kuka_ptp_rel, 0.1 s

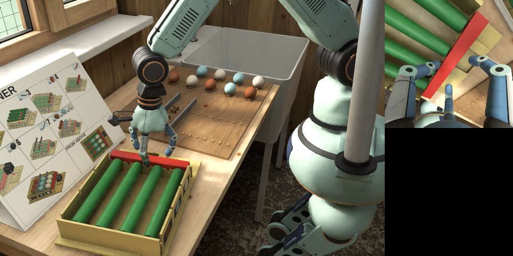R joints -36 32 104 -8 35 120, 401 303 72, 6 3 -100, 21 -98 -2, 69, tips 0 -29 146, 43 26 146, -42 24 147. Torso joints 291. Base. Camera -12 955 650, 34 -77 -55, -91 -41 0

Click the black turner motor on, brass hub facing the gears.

PTP_REL {A1 1.86, A2 -0.51, A3 0.23, A4 0.48, A5 0.19, A6 -1.25}
GRIP(68.1)
